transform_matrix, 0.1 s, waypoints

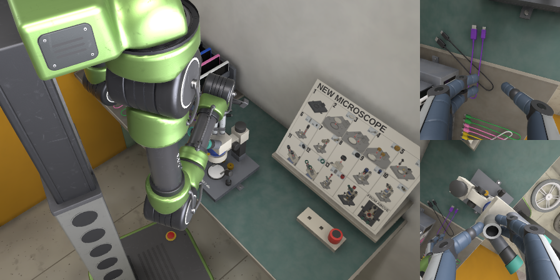R 353 64 994, 0 -2 -100, -54 -84 2, 20, tips 0 -18 144, 12 17 146, -12 22 146. L 340 314 826, 17 7 -98, -91 -37 -18, 38, tips 0 28 146, 12 -27 146, -12 -27 147. Base. Camera -59 -692 1991, 28 56 -78, 89 -45 0
right matrix: 0.843 -0.538 -0.004 0.353 -0.538 -0.843 -0.017 0.064 0.005 0.017 -1.000 0.994; gripper: 0.020; thumb: 0.000 -0.018 0.144; index: 0.012 0.017 0.146; middle: -0.012 0.022 0.146
left matrix: 0.374 -0.912 0.169 0.340 -0.928 -0.367 0.069 0.314 0.000 -0.183 -0.983 0.826; gripper: 0.038; thumb: 0.000 0.028 0.146; index: 0.012 -0.027 0.146; middle: -0.012 -0.027 0.147
base: 0.000 0.000 0.000

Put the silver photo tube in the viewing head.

right matrix: 0.978 -0.206 0.018 0.352 -0.206 -0.979 -0.006 0.065 0.019 0.002 -1.000 0.995; gripper: 0.025; thumb: 0.000 -0.021 0.144; index: 0.012 0.018 0.146; middle: -0.012 0.023 0.146
left matrix: 0.374 -0.911 0.175 0.340 -0.927 -0.367 0.070 0.314 0.000 -0.189 -0.982 0.826; thumb: 0.000 0.027 0.145; middle: -0.012 -0.026 0.147
base: 0.000 0.000 0.001
